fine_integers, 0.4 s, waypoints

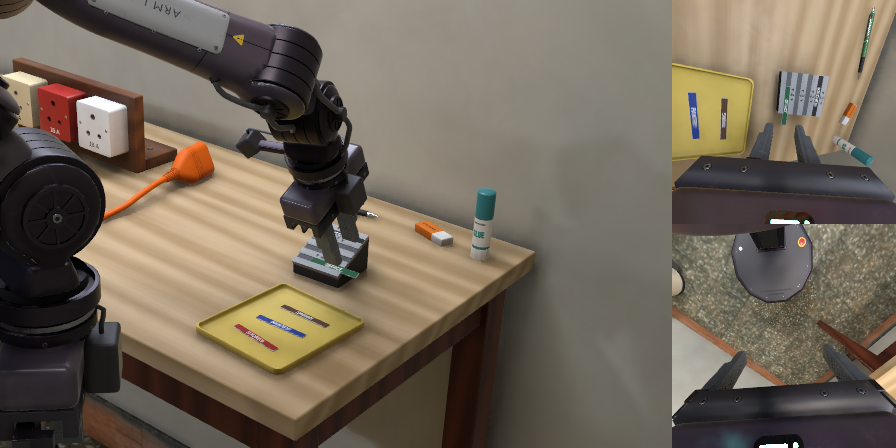R 304 48 147, 0 0 -100, 0 100 0, 110. L 570 563 72, 27 32 -91, 59 69 43, 30. Camera 398 -514 592, 14 90 -41, 99 -13 5
30366,4832,14713,11,-31397,38,11000,56972,56303,7196,10131,27476,6144,3007

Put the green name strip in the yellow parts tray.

30340,4812,14621,11,-31409,23,11000,58471,57538,3000,10332,27347,6000,3007
